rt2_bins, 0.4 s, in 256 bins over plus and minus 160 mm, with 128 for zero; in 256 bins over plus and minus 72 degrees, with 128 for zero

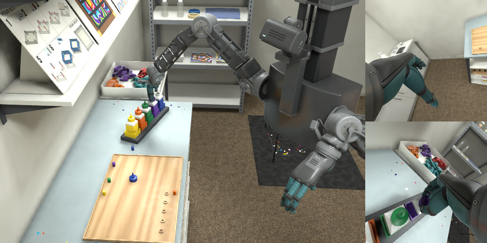R 269 -768 131, 1 0 -100, -41 -91 0, 26, tips 15 26 124, 24 67 125, 6 68 125, -10 43 55. L 452 339 378, 1 0 -100, -100 0 -1, 96, tips 15 12 123, 21 -106 124, 4 -106 125, -13 -107 122. Base. Camera 1149 761 1103, -49 -69 -54, -81 58 0

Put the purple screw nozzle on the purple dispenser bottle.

0 128 129 128 128 129 108 224 128 128 128 128 128 128 128 128 128 128 128 128 128 128 128 128 128 128 0 128 128 128 128 128 128 128 128 128 128 128 128 128 128 128
